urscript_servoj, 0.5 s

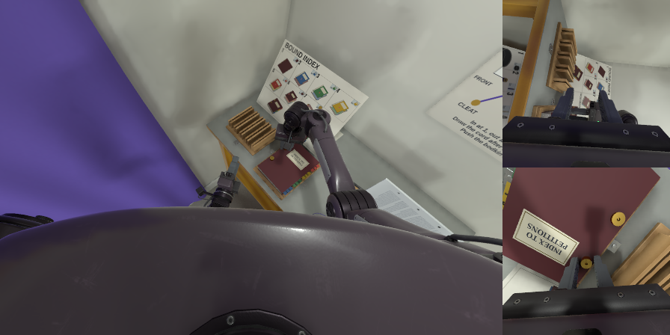R joints 27 0 -11 58 -45 -83 63, 551 -113 55, 0 0 -100, 15 99 0, 25. L joints -16 23 -50 90 44 17 -69, 431 87 113, 98 -21 -5, 5 -1 100, 40. Torso joints 835. Base. Camera 115 5 763, 42 3 -91, 8 -100 0
servoj([0.4754, -0.0044, -0.1944, 1.0206, -0.7767, -1.4468, 1.0995]) # right
rq_move(198) # right
servoj([-0.2744, 0.4054, -0.8700, 1.5638, 0.7601, 0.2909, -1.2130]) # left
rq_move(162) # left
set_torso([0.835])
set_base([0.000, 0.000, 0.0000])

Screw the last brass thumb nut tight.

servoj([0.6497, 0.0900, -0.4119, 0.8429, -1.1653, -1.2272, 0.4826]) # right
servoj([-0.2745, 0.4050, -0.8699, 1.5626, 0.7604, 0.2920, -1.2125]) # left
